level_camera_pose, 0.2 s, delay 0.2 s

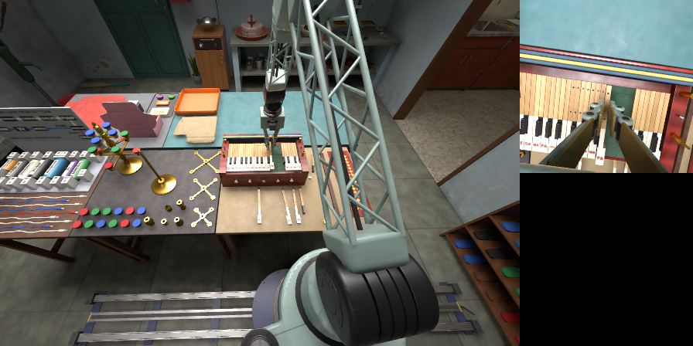R 61 821 795, 0 100 0, 100 0 3, 11. Base. Camera 1000, 0 81 59, 100 0 0
R515705449500600500600500503011 B500500500

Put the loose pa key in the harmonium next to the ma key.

R515707449500600500600500503000
